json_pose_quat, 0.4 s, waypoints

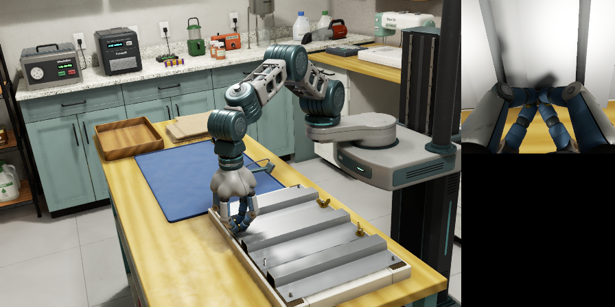R 631 216 59, 0 0 -100, 76 65 0, 8, tips 0 -13 157, 14 0 157, 0 14 157, -15 0 157. Base. Camera 953 1156 650, -30 -88 -37, -93 36 -9
{"arm": {"position": [0.631, 0.216, 0.059], "rotation": [0.002, 0.418, 0.909, -0.001], "gripper": 0.008, "thumb": [0.000, -0.013, 0.157], "index": [0.014, 0.000, 0.157], "middle": [0.000, 0.014, 0.157], "ring": [-0.015, 0.000, 0.157]}, "base": [0.000, 0.000, 0.000]}

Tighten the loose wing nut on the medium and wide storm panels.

{"arm": {"rotation": [-0.002, 0.767, 0.642, 0.000], "gripper": 0.000, "thumb": [0.000, -0.005, 0.153], "index": [0.002, 0.000, 0.151], "middle": [0.000, 0.003, 0.152], "ring": [-0.003, 0.000, 0.151]}, "base": [0.000, 0.000, 0.001]}
